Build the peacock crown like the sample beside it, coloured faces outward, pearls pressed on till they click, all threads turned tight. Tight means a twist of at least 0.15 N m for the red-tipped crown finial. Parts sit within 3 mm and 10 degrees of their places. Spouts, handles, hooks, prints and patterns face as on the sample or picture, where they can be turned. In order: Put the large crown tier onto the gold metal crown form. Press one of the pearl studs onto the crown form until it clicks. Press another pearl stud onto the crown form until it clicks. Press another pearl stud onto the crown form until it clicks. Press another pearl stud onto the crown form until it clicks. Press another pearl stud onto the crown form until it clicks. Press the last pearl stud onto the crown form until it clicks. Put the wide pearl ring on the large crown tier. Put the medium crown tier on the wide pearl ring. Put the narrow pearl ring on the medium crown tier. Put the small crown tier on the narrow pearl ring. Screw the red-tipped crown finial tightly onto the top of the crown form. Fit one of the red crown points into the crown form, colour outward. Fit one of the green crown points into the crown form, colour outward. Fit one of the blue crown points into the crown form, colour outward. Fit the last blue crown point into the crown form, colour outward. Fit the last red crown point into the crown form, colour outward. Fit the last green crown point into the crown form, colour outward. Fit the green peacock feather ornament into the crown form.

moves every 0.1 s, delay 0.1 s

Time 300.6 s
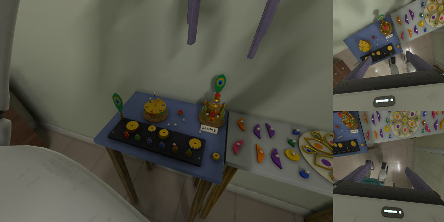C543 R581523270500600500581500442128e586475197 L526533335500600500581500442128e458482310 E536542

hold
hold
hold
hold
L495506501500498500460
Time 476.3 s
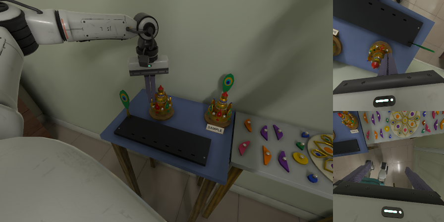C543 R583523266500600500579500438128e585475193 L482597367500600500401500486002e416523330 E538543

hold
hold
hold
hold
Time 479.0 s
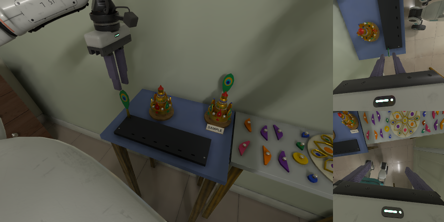C543 R583523266500600500579500438128e585475193 L459572356500600500462500407029e397526319 E538543

L500517499
L499525500
L499531500501499501500
L500532500
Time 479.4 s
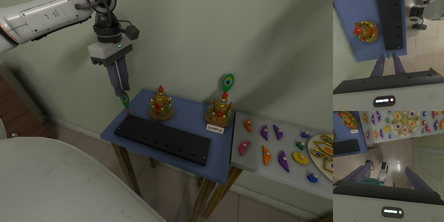C543 R583523266500600500579500438128e585475193 L458581356500600500462500407029e396529318 E538543

L500528500500500500500
L500519500
L500511500
hold
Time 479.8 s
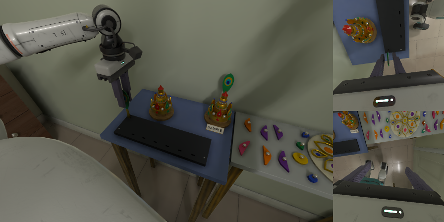C543 R583523266500600500579500438128e585475193 L458592356499600500463500407029e395532318 E538543

L500501500
L500500500500500500471
hold
hold
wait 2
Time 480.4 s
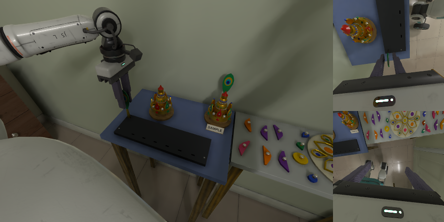C543 R583523266500600500579500438128e585475193 L458592356499600500463500407021e394532318 E538543

hold
hold
hold
L500493500
L500484500
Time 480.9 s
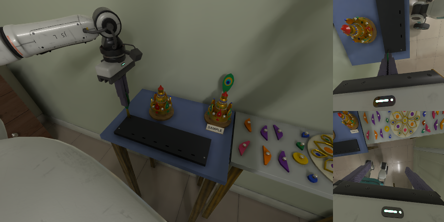C543 R583523266500600500579500438128e585475193 L458592356499600500463500407003e394532318 E538543

L501472500e503489501
L501462500
L501455501
L504454502
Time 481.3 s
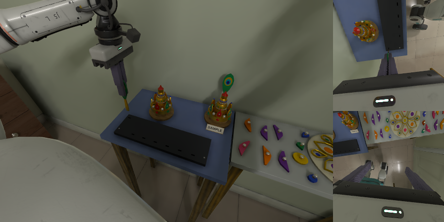C543 R583523266500600500579500438128e585475193 L459578356500600500463500407003e395528318 E538543

L515459509
L525467516
L534479522e535470513
L539489526e540473513
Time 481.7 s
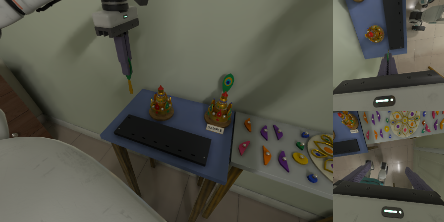C543 R583523266500600500579500438128e585475193 L465563360499600500463499407003e404518323 E538543

L541493527
L541496527
L541501527
L538509525
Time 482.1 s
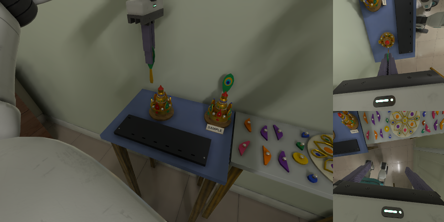C543 R583523266500600500579500438128e585475193 L485559373499600499463499407003e424508329 E538543

L528525519
L516539512
L506542506
L501536502
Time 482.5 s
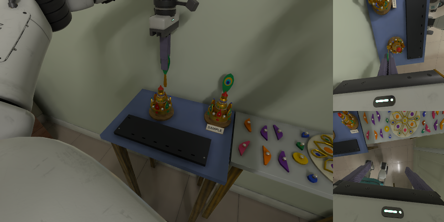C543 R583523266500600500579500438128e585475193 L495571380499600500463499407003e438511333 E538543

L500525500
L500515500
L499507500
L499502500
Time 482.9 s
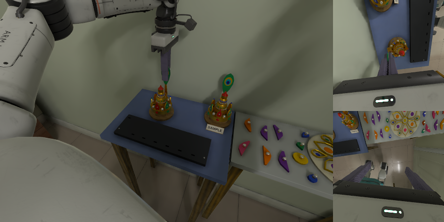C543 R583523266500600500579500438128e585475193 L496581380499600500463500407003e437515334 E538543

hold
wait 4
L501502500
L501503500
L500504500500500499500
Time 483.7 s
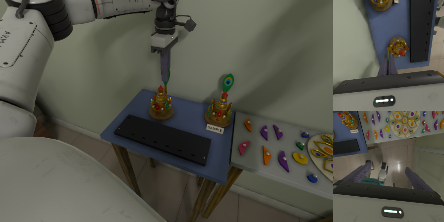C543 R583523266500600500579500438128e585475193 L496581380499600500463500407003e436516334 E538543

L500503500
L500502500500500500500
hold
hold
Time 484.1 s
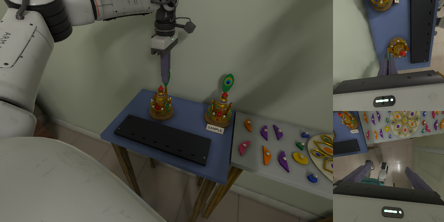C543 R583523266500600500579500438128e585475193 L496582380500600500463500407003e436516334 E538543

hold
L500502500500500500509
L500504500e500498499
L500505500
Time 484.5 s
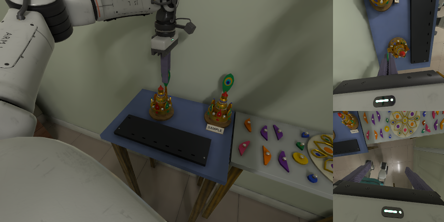C543 R583523266500600500579500438128e585475193 L496583380500600500463500407003e436516334 E538543

L500503500
L500502500500500500509
L500501500500500500509
hold
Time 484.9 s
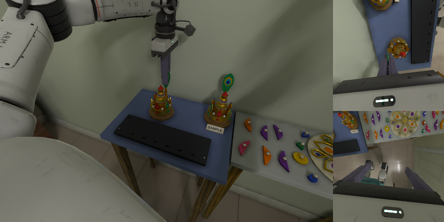C543 R583523266500600500579500438128e585475193 L496584380500600500463500407003e436516334 E538543

L500500500500500500509
hold
hold
hold
hold
L500501500
hold
hold
L500501500500500500522
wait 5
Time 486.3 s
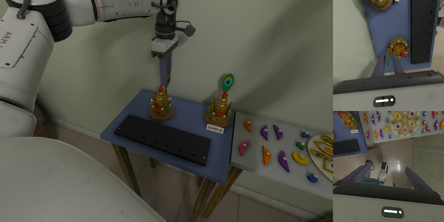C543 R583523266500600500579500438128e585475193 L496585380500600500463500407025e436516334 E538543

hold
hold
hold
hold
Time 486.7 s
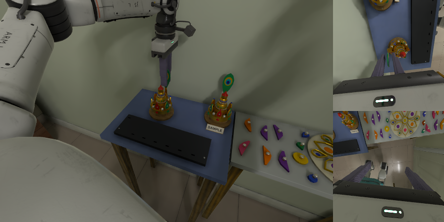C543 R583523266500600500579500438128e585475193 L496584380500600500463500407025e436516334 E538543

hold
hold
L500499500
L500494500
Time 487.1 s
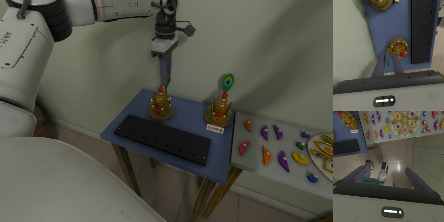C543 R583523266500600500579500438128e585475193 L496584380500600500463500407025e436516334 E538543

L500488500
L500479500
L500471500
L500464499
